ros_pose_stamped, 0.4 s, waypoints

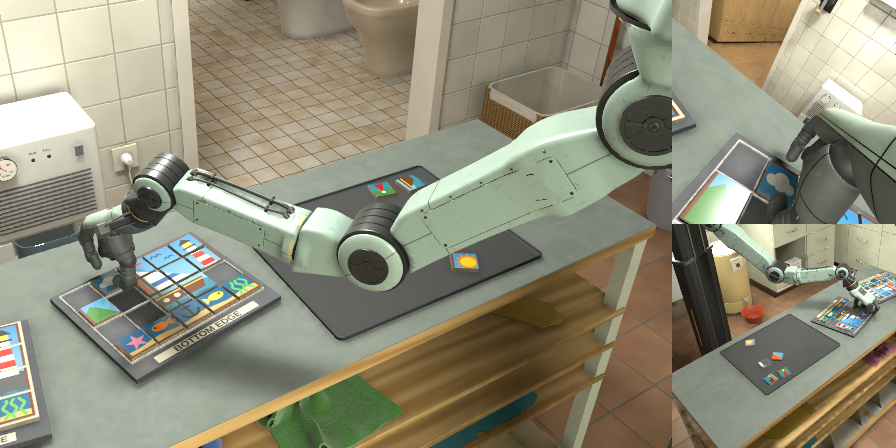R 837 134 31, 2 12 -99, 97 -22 0, 29, tips 22 23 129, 22 89 131, 8 53 78, -14 51 69. Base. Camera -22 860 891, 41 -71 -57, -85 -52 4
pose: {position: {x: 0.8368, y: 0.1337, z: 0.0310}, orientation: {x: -0.781, y: -0.622, z: -0.045, w: 0.038}}
gripper: {position: 0.0289}
thumb: {thumb_x: 0.0220, thumb_y: 0.0231, thumb_z: 0.1295}
index: {index_x: 0.0222, index_y: 0.0887, index_z: 0.1309}
middle: {middle_x: 0.0083, middle_y: 0.0534, middle_z: 0.0780}
ring: {ring_x: -0.0138, ring_y: 0.0509, ring_z: 0.0693}
base: {forward: 0.0000, left: 0.0000, turn_left: 0.000}

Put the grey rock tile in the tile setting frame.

pose: {position: {x: 0.8020, y: -0.0124, z: 0.0427}, orientation: {x: -0.784, y: -0.618, z: -0.046, w: 0.037}}
gripper: {position: 0.0300}
thumb: {thumb_x: 0.0220, thumb_y: 0.0226, thumb_z: 0.1285}
index: {index_x: 0.0222, index_y: 0.0890, index_z: 0.1309}
middle: {middle_x: 0.0083, middle_y: 0.0524, middle_z: 0.0893}
ring: {ring_x: -0.0138, ring_y: 0.0481, ring_z: 0.0797}
